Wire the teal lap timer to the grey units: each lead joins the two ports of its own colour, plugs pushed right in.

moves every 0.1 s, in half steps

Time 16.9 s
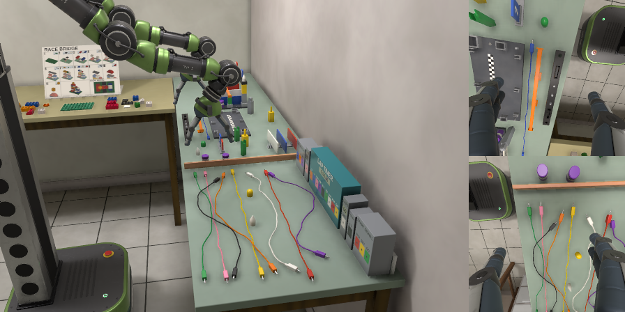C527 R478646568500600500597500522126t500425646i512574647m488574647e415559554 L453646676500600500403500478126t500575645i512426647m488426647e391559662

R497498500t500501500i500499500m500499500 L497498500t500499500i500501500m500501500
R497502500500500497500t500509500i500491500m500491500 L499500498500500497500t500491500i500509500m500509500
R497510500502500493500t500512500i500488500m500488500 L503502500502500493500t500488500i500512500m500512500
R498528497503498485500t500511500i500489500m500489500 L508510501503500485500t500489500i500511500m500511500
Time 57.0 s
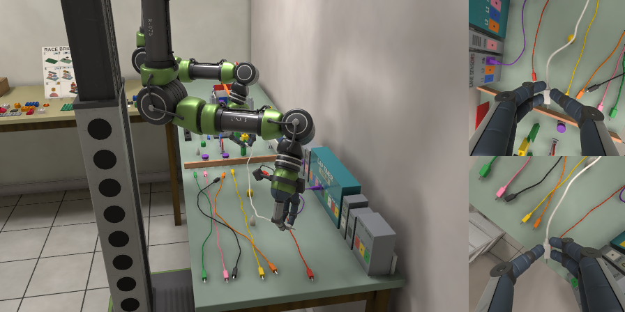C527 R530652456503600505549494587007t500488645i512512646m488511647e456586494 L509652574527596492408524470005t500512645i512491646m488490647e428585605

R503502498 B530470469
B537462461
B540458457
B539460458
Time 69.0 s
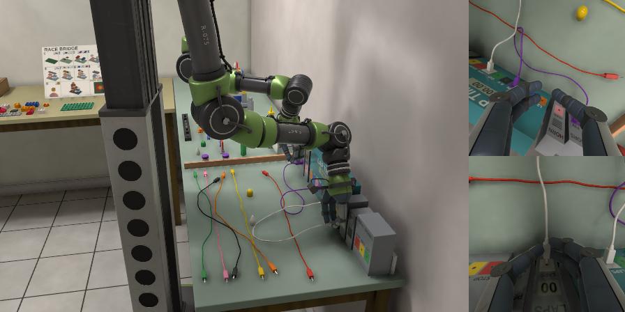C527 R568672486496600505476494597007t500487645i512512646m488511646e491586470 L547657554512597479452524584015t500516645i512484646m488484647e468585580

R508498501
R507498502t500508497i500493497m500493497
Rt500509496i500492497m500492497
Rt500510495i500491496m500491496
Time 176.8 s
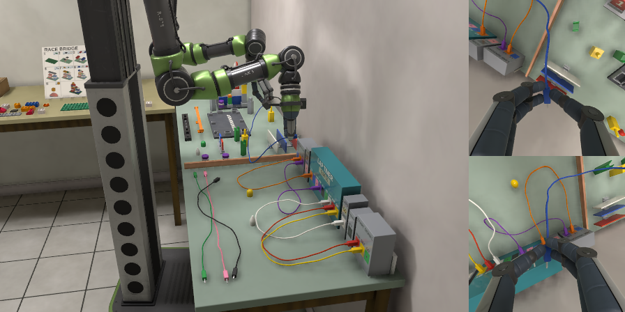C527 R545635549505596527502473596002t500490645i512507646m488512648e458586530 L530635630533593484450532580005t500512644i512489646m488490647e434585641

R562548481488456507500 L528530385493532508500t500490496
R546570487491466505500 L521536417494526512500
R526586494493476503500 L512540452496518514500
R512598498496486501500 L505542481500510516500
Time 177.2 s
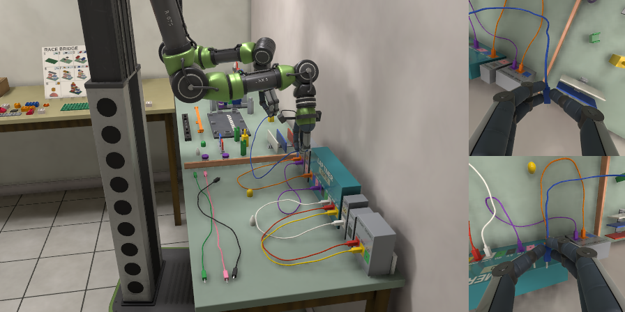C527 R553646547496597522484477596002t500490645i512507646m488512648e467585532 L533641616524594477459531586005t500512644i512489646m488490646e444586640

R503600500497490500500 L502542493501508514500t500494498i500506498m500506498
R498600501497492500500 L502540499502506512500
R498596501497492500500 L501540502500506510500
R500586500 L501534502
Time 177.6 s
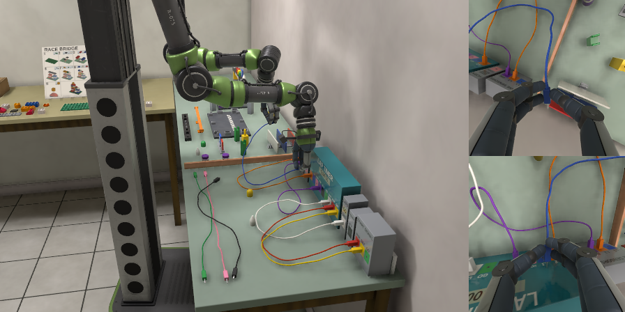C527 R553661547495598521480478596002t500490645i512507646m488512648e470584533 L533647616517596477460528587006t500512645i512489646m488490647e448586639

R500572500497496500500 L501528502
R500550500 L498520501500502500500
R498532501500498500500 L497514500
R497516500500498500500
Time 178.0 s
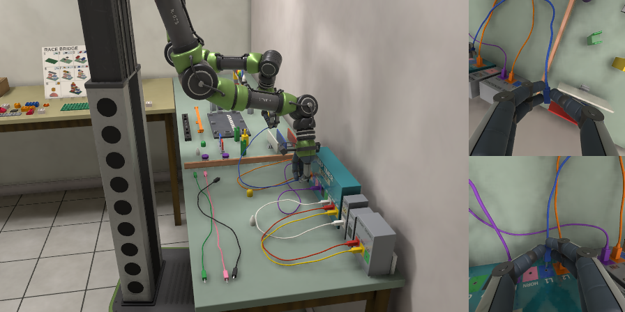C527 R553672547494598520478479595002t500490645i512507646m488512648e474583534 L534651616516596477461528588006t500512645i512489646m488490647e449586639

L497502500
hold
hold
R503500500498496504500
R508502501498492510500
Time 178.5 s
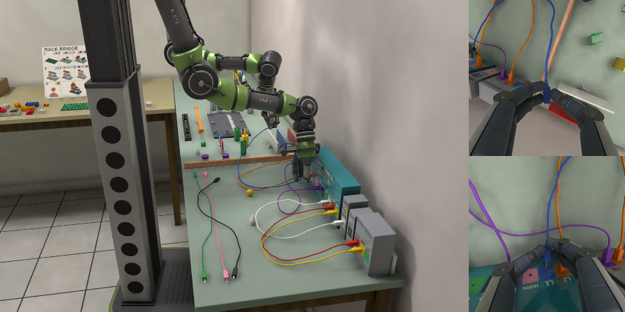C527 R553672547493598520477479595002t500490645i512507646m488512648e475583534 L534652616516596477461528588006t500512645i512489646m488490647e449586639

R516502500497490512500
R518500501498490514500
R518498501
R515498503
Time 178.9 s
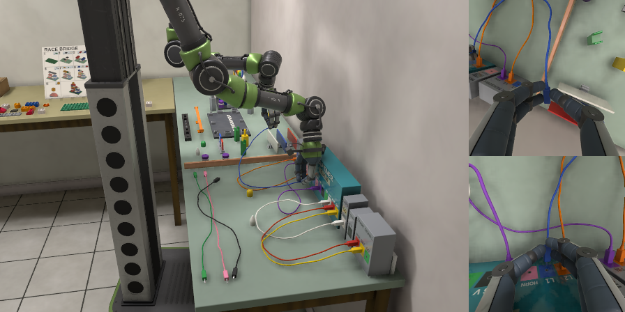C527 R556673547485597518474479594002t500490645i512507646m488511648e482580535 L534652616516596477461528588006t500512645i512489646m488490647e449586639

R511500501
R510498502
hold
hold
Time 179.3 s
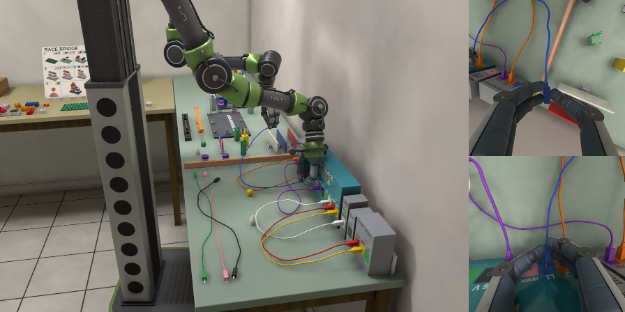C527 R557673547485597518474479594002t500490645i512506646m488512648e484580536 L533652616516596477462528588006t500512645i512489646m488490647e449586639

hold
R510498502t500513494i500491496m500486494
R512496503t500515493i500490496m500485494
R519494505i500490495m500484493
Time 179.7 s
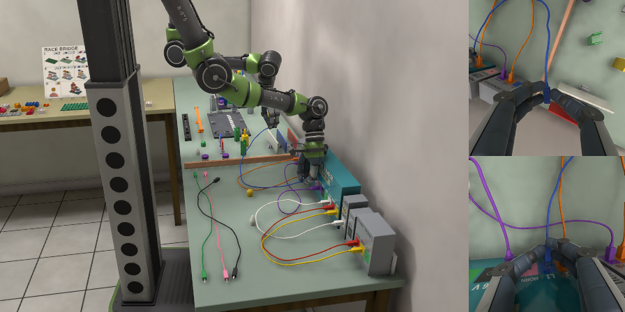C527 R557673548486597518474479594002t500490645i512506646m488512648e484580536 L534652616516596477461528588006t500512645i512489646m488490647e449586638

R527494504
R533492507
R539490507
R539490507
